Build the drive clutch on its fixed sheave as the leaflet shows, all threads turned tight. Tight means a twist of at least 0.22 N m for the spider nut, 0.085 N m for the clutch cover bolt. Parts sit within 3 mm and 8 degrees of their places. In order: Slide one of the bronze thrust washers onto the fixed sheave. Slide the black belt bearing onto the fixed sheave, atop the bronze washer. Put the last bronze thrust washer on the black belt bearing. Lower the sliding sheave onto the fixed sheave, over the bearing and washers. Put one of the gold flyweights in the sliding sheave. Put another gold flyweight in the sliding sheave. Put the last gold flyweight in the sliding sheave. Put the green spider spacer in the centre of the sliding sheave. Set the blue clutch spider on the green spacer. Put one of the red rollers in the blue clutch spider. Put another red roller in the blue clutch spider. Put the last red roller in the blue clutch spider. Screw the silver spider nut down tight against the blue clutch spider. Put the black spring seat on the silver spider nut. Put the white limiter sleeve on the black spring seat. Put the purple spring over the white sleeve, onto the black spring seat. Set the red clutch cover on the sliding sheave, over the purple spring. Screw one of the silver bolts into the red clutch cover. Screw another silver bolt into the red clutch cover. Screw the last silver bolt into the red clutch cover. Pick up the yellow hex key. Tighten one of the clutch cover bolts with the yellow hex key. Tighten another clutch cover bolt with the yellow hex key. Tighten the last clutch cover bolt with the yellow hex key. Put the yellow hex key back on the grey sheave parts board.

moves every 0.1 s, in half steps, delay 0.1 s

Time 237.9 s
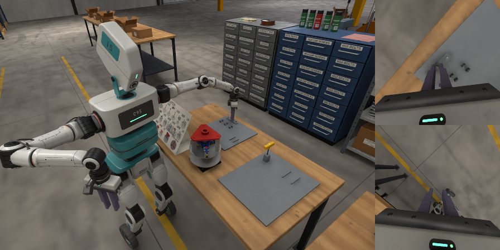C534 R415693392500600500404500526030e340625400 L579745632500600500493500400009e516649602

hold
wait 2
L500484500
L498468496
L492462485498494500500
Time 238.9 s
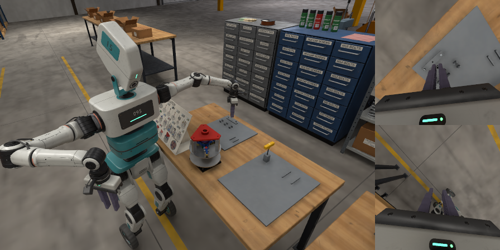C534 R415693392500600500404500526030e340624400 L576734626500600500501500400009e505648613

L465446408500466500500
L462448400498462502500
L462452398498462502500e485504510
L463454396498462502500
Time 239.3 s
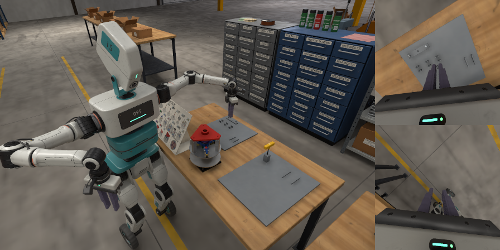C534 R415693392500600500404500526030e340625400 L569722606501600501527501404009e496648620

L463454394498462502500
L459454396498464502500
L461454396496464502500
L461454394497462504500e528500483
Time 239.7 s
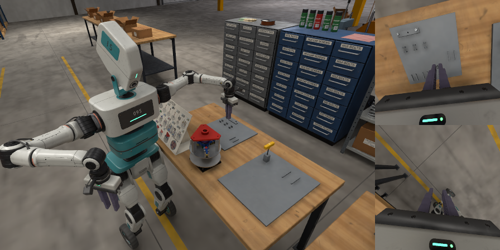C534 R415693392500600500404500526030e340624400 L561711583502600501553500415009e495648620

L461454394498462504500e537498475
L461452396498464502500e541494471
L461452396498464502500e544490467
L461454396498462502500
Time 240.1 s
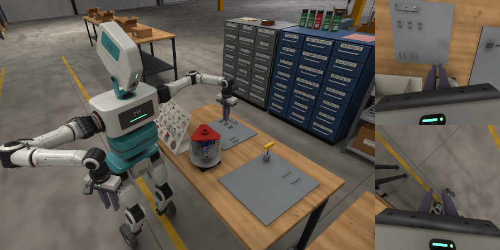C534 R415693392500600500404500526030e340625400 L553700561501600501575499434009e501647616

L461454396498462502500
L462452398498462502500
L462452400498462502500
L464452400498462502500
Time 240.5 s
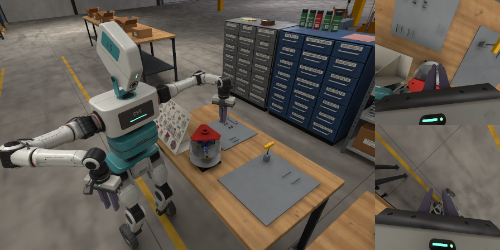C534 R415693392500600500404500526030e340625400 L545690538501600500591500458009e513643605

L464460398498462500500e547468424
L463472396500462500500e543464420
L470496415500468500500e531476436
L479528446498480502500e514488466
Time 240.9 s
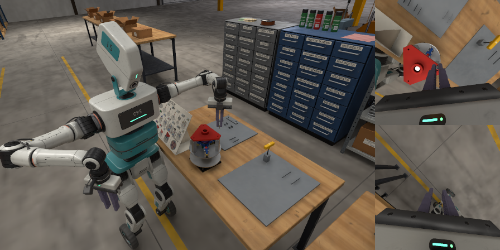C534 R415693392500600500404500526030e340625400 L537682515501600501599499485009e524637588

L491538475498490502500
L497528492498496500500
L500516498
L500506502
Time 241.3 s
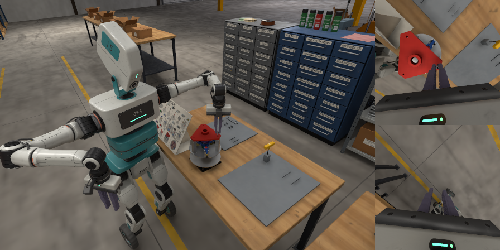C534 R415693392500600500403500526030e340625400 L535689510500600500600500492009e526635583

hold
L500500500
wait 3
L502502500
L502506500
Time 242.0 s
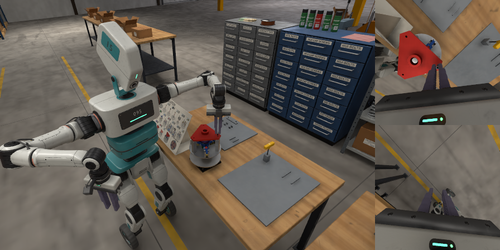C534 R415693392500600500404500526030e340625400 L535689510500600500600500492009e526636584

L502510500
L502512500
L500512500
L498510500
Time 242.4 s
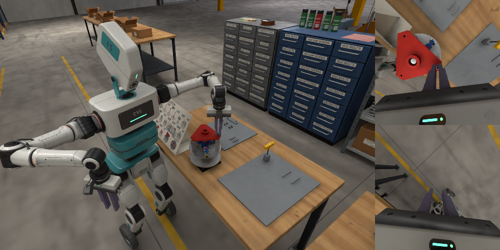C534 R415693392500600500404500526030e340625400 L535691510500600500600500492009e526636584

L500510500
L500510500
L500506500
hold
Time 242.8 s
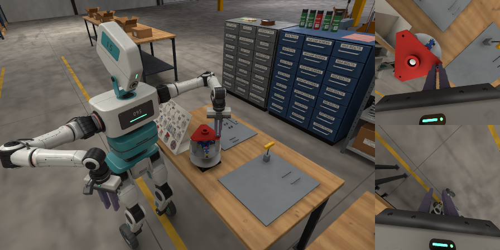C534 R415693392500600500404500526030e340625400 L535693510500600500600500492008e526637584

hold
L502502500500550502500
L502502500500600500500
L502500500500616500500e500498500
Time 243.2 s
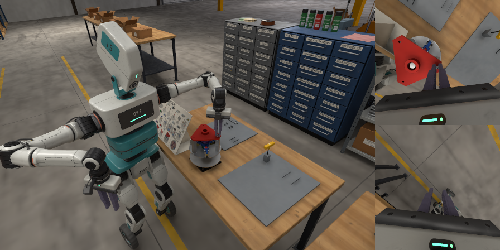C534 R415693392500600500404500526030e340625400 L535693510500600500594500466008e526637584

L502500500500616500500
L502500498498616500500
L502500498498618500500
L502500498498618498500
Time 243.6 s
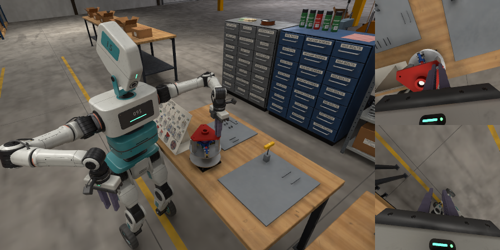C534 R415693392500600500404500526030e340624400 L535693510499600500533500406008e526638584

L502500498498616498500e498496502
L502500498500616498500
L502500498500618498500
L502500498498618500500
